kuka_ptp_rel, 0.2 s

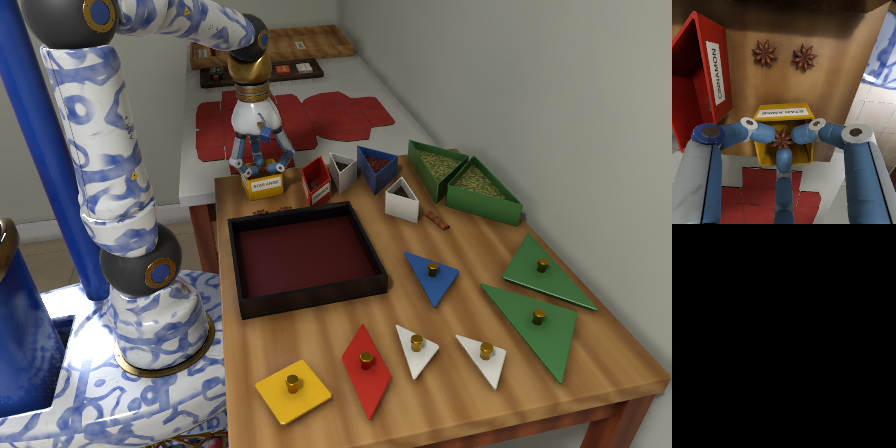R joints -33 -5 17 120 2 65 -106, 262 247 908, 0 1 -100, -91 42 0, 20, tips 0 -19 132, 15 9 132, -15 9 132. Torso joints 364. Base. Camera 208 -649 1384, 18 81 -56, 97 -23 -2

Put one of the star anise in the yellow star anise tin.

PTP_REL {A1 -0.01, A2 0.05, A3 0.01, A4 -0.04, A5 -0.02, A6 -0.02, A7 0.02}
GRIP(5.6)
